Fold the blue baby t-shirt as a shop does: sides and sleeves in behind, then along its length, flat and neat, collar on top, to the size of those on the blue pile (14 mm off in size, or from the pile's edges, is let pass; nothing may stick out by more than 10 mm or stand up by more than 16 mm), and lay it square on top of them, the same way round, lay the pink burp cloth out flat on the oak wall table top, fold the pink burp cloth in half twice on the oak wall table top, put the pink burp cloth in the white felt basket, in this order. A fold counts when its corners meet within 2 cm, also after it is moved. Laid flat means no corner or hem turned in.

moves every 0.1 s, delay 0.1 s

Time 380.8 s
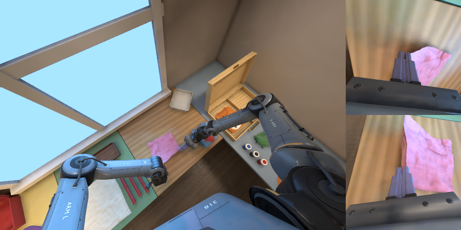C566 R515720276435564459431473567002e597606305 L478718244489598515440481577002e421612244 E475567

R491501491 L491499490e488504488
R490501491 L491499490e488502490
R489501491 L491499489
R489501490 L492498487
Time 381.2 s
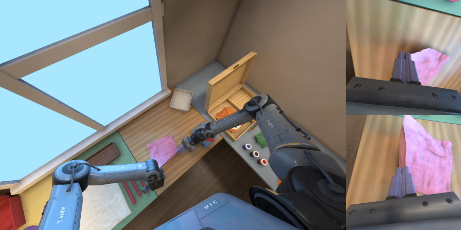C566 R510720272435564459431473567002e594609304 L474718239489598515439481577002e414613239 E475567

R489501488 L492498486e490501490
R489501487 L493498484e487506483
R490501486 L493497482e487506482
R491501487 L494497483
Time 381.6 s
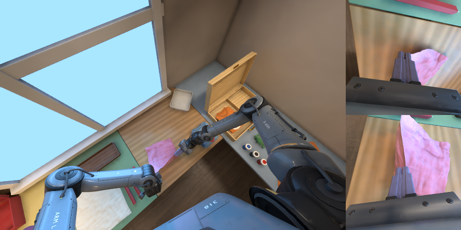C566 R505721266435564459431473567002e591611304 L471717232489598515439481577002e409615232 E475567

R492501489 L496498485
R494501491 L498498486
R497501491 L498499488e495505491
R498501492 L499500490e495507488
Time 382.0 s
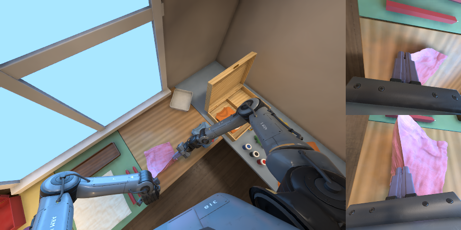C566 R503721262435564459431473567002e589613303 L469716227489598515439481577002e407616230 E475567

R499501493 L500500491e496507488
R500501495 L501500493e498505491
R501501496 L501501494
R502501496 L501501495
